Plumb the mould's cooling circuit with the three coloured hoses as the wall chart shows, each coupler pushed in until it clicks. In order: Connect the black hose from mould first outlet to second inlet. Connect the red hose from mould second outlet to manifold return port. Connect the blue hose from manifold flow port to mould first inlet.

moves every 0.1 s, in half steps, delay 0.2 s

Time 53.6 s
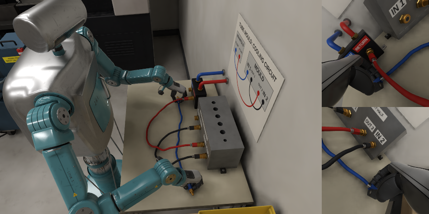C546 R516726352498600497596502526012t515531624i522558625m505559625e429677312 L511726479497600503401498489013t515468624i521442625m504440625e422695502

R421488515504486491500t504526490 L420486511498516490500
R414484518504482491500 L411484513498522490500
R412484519504478491500 L408484511498526490500
R414484520506472491500 L412486510498534488500
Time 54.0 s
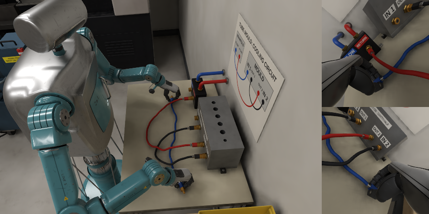C546 R502724354504600499594497534012t515531624i522558625m505559625e416673304 L498724481503600502400503499013t515468624i522442625m504440625e405694511

R419486523508466490500 L417486505498542488500
R430486527509460492500 L427486501496546489500
R445484528509458492500 L443486500494548489500
R469478535509458492500 L469478500494550491500
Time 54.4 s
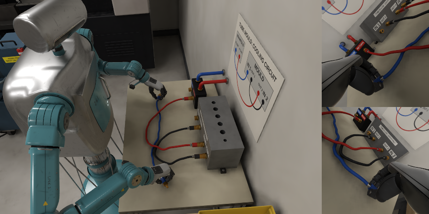C546 R485721359511599505583488554012t515531624i522558625m505559625e407660295 L480721482512599498404512526013t516468624i522442625m504440625e386683527

R493468544509460494500 L494466501494552493500
R526454556507460496500 L526454505492552493500
R551446567507460496500 L551446508493550495500
R562444579507458496500 L568446512495546497500
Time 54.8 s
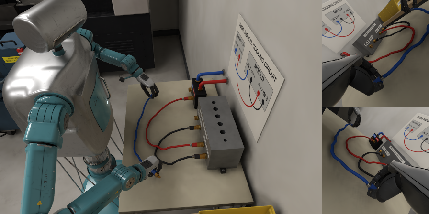C546 R480715368513598515563480575012t516531624i522558625m505559625e415652292 L474715481516598489422520559013t516468624i522442625m504440625e393663546

R563448587505458497500t505526490 L572448513497546496500
R561460595502460498500 L568460512497546496500
R556476603500464498500 L563476509500544498500
R553492607498466498500 L557490508502542500500
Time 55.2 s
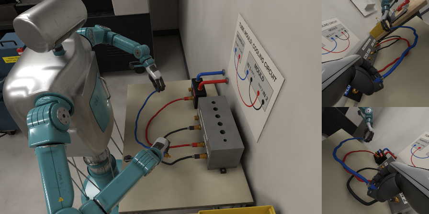C546 R492704386510597522537476590012t516531624i522558625m505559625e434665304 L488704484514597481447524581013t516468624i522442625m504440625e411658549

R550502610496468499500 L553500509504538499500
R546508611494470499500 L551508510506536501500
R543510607494472499500 L549512508508534500500
R536514595494478499500 L540514506508530500500
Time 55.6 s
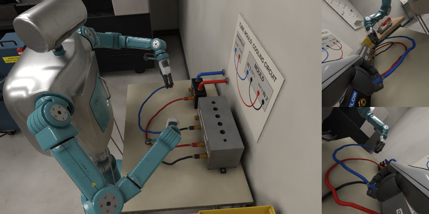C546 R502702406505597522515478596012t517531624i522558625m505559625e450671321 L498702485509597479471523593013t516468624i522442625m504440625e424663543

R527520578494482499500 L530520506508522500500
R515532562489490498500 L519532504510514500500
R508542549487496499500 L511542504515508501500
R503540536489498498500 L505540503513502501500
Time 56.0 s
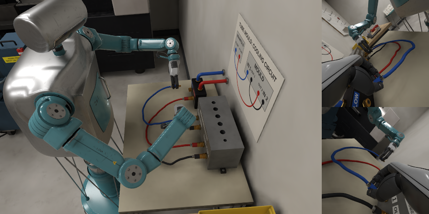C546 R510707428501599517496483599012t517531624i522558625m505559625e465670347 L507706487504599483493517598013t516468624i522442625m504440625e439665533

R501530524491500498500 L500532502510500500500
R499518513 L498518500
hold
hold
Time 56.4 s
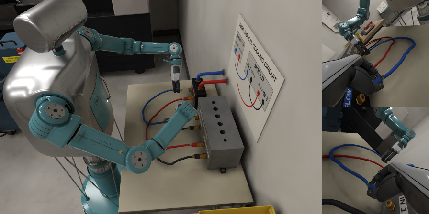C546 R511714435502600509495491599012t517531624i522558625m505559625e467670354 L508714488503600491495509600013t516468624i522442625m504440625e441666531

L500500500
R502500500t502527489m500494497 L502500500
R513498501 L511500502
R523498503 L523500503
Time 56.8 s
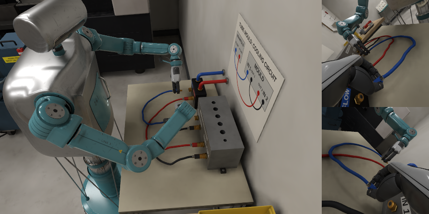C546 R511715435502600509495491599012t517531624i522558625m505559625e467670354 L508715488503600492495509600013t516468624i522442625m504440625e441666531

R531498504 L529500504
R533498503 L531500504
R525498503 L525500503
R516500501 L516500501
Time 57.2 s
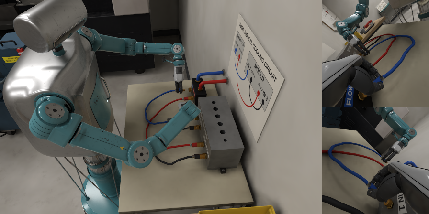C546 R516715436502600509495491599012t516532624i522559626m505559625e468669357 L513715489503600491495509599013t516468624i522442625m504440625e444666529

R515498501 L512498499
R513498501 L512500499
R512500499 L513500501
R510500500 L511500502
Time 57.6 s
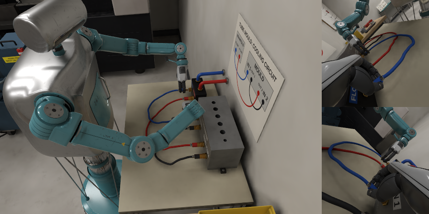C546 R520714436502600509495491599012t516532624i522559626m505559625e470666361 L517715489503600491495509600013t516468624i522442625m504440625e449665525

R508500500 L506500501
R506500501
hold
hold
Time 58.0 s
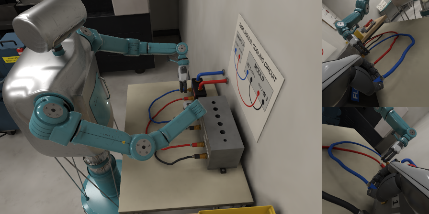C546 R521715436502600509495491599012t517532624i522559626m505559625e471665362 L518715489503600491495509600013t516468624i522442625m504440625e450664524

R509498496t503530487i498481492m500492497 L510498498t503471488i498519492m500510496
R513498493t504539479i498475487m500489495 L514498499t504462481i498525488m500513494
R519498492t504540479i498474487m500488495 L518498500t504461480i499526487m501514494
R523500493t504541478i498472486m500486494 L522500506t504460479i499527486m501514493
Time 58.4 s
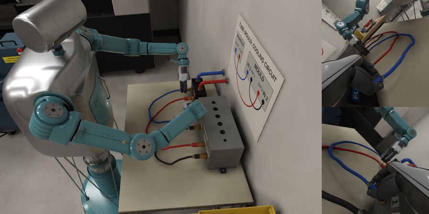C546 R521714436502600509495491599011t517533624i521559626m504559625e471665362 L519714489503600491496509600012t517468624i520442625m504441624e451664524

R527500490i499471486 L524498507502498498500i499528486
R530500489 L526498509
R532502489 L531500512
R530502489t501538479i497470485m502483492 L531500512
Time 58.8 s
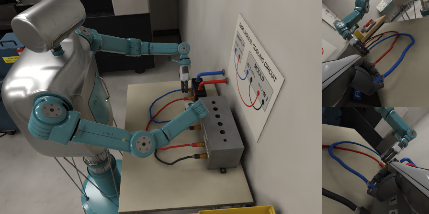C546 R523714435501600509494491599011t520535624i522560626m503560626e472663365 L520715489502600492496508600011t519467624i522441625m505440625e453663521

R530500486 L521500514
R523500483498504498500 L515500515
R522500487 L517500513
R521500494 L516500509
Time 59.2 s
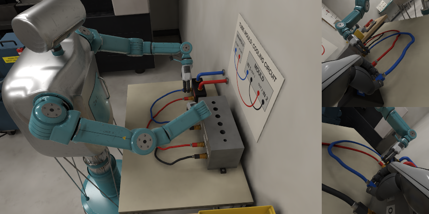C546 R525714435501600510494491599011t521536623i523561626m505561627e472662366 L523714490502600491496509600011t519464623i522439626m505438625e456662520

R520498498 L515500503
R518498500 L514500499
R513498501 L510500498
R508498500 L506498499
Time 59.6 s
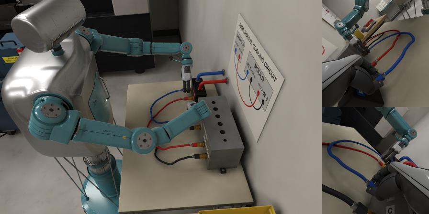C546 R525715435501600508494492599011t522535623i523561626m505561626e472662367 L523714489502600492496508600010t519464623i522439626m505439625e456662520

R504498499 L502500500
R500498500 L498500498
hold
R502498500
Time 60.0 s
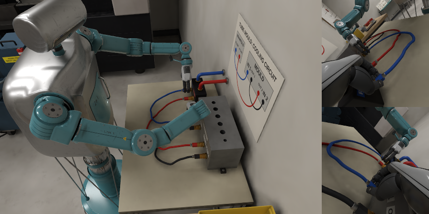C546 R525715435502600508495492600011t521535623i523560626m505561626e472663365 L523714489503600492495508600010t518465623i521439626m504439625e454663521

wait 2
R498498500 L496500499
R496498501 L493500497
R493498504 L493500495
R491498504t502538479 L491500494i498529485m500515493
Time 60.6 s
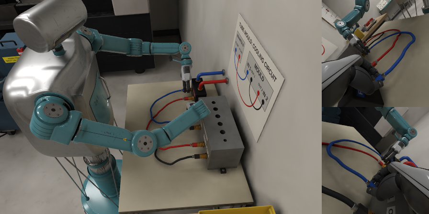C546 R525715435502600508495492600011t521535623i523560626m505561626e472664364 L522714489503600492495508600011t518465623i521440626m504439625e453663522

hold
hold
L498498500500500500500
hold
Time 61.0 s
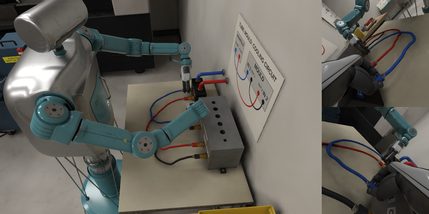C546 R524715435503600508496492600011t520535624i522560626m505560626e471664364 L522714489504600492495508600011t517466623i521441626m503440625e453663522

hold
hold
L498498500
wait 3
Rt503538480i497472486m500484492 Lt504463481i498527487m502513494
Rt501519493i498486495m500492497 L496500499t501481493i499513495m501506498
Rt500499500i501500500m500499500 L493500497498500500500t499500500i499500500m499500500
R495500503i501501500m500501500 Lt500501500i500499500m499499500
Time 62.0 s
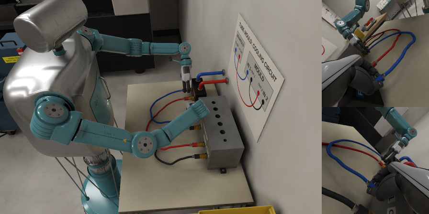C546 R524714435503600508496492600011t520534624i522560626m505560626e471664364 L522714489504600492495508600011t518466623i521440626m503440625e453663522

R496500503t500499500i501502500m500502500 Lt500501500i500498500m500498500
R500500500i500502500m500503500 L500502498t501500500i501498500m500498500
R500498500t501499499i500503500m500504500 L502498500t501501500i500497500m500497500
R494488499t499493499i499508499m500508499 L494488499t500508500i500491500m500492500
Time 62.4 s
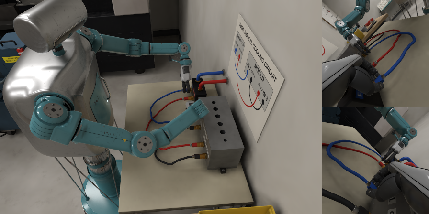C546 R524714436502600508496492600016t519531624i523562626m505562627e471664364 L522714489503600492495509599016t516469624i521439626m502438625e452663522

R485474497t497486500i499512499m499511499 L484474501t499515500i500487500m501487500
R476452493t497485500i499513499m499512499 L475452505t499515500i500487500m501488500
R467436489504504497500t497491501 L467434509497496496500t499508500
R455432481511514492500t498497500 L452432516492486489500t499502500i500497499m501497500
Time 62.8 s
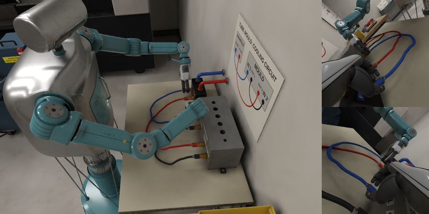C546 R522710435502600508496492600036t517521624i522572625m505572626e471664360 L519711489503600492495508599037t516480624i521427626m503427626e450663526

R441438472515522485500 L437440523485478485500
R432446467519528482500 L428446527481472479500
R429454466520532479500 L426454528479468476500
R437462470521530481500 L434462526479470478500e373454568
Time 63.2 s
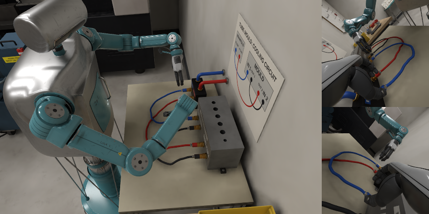C546 R512696431513598515506484598047t515516624i521578625m504578625e464670341 L509697492514598486484516597047t515484624i521422625m504422626e430662541

R444466475519526482500 L443466522482474481500e390424560
R455472479515522485500 L455472518487478484500e415422542
R466480485512516489500 L466480513489484488500e437442523
R481488490507510494500 L481490508492490493500
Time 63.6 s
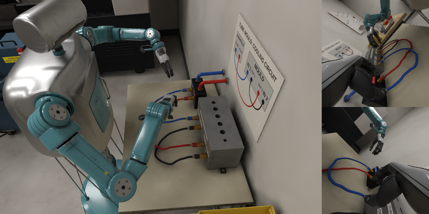C546 R499688425530592524524468592047t515516624i521578625m504578625e451677329 L496688497533592478468532589047t515484624i521422625m504422626e406648554

R493496497 L493496504
L500500502500500500500
hold
hold
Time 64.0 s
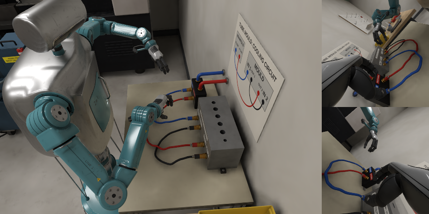C546 R496686423535590526528463588047t515516624i521578625m504578625e447678327 L492686498538590477464538585047t515484624i521422625m504422626e401645555

hold
hold
hold
hold
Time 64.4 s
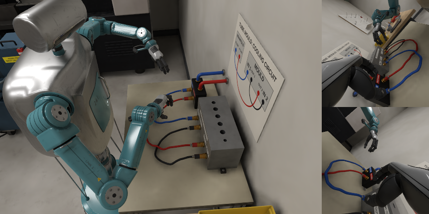C546 R496686423535590526528463589047t515516624i521578625m504578625e447678327 L492686498538590477464537586047t515484624i521422625m504422626e401645555

hold
hold
hold
hold
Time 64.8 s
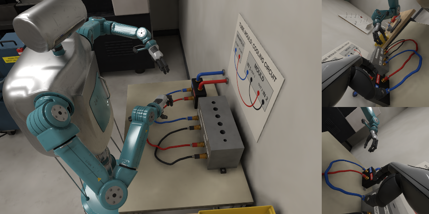C546 R496686423535590526528463589047t515516624i521578625m504578625e448678327 L492686498538590477464537586047t515484624i521422625m504422626e401645555

hold
hold
hold
hold
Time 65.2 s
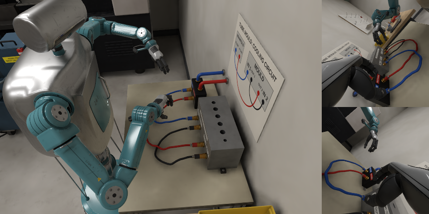C546 R496686423535590526528463589047t515516624i521578625m504578625e448678327 L493686498538590477464537586047t515484624i521422625m504422626e401645555

done
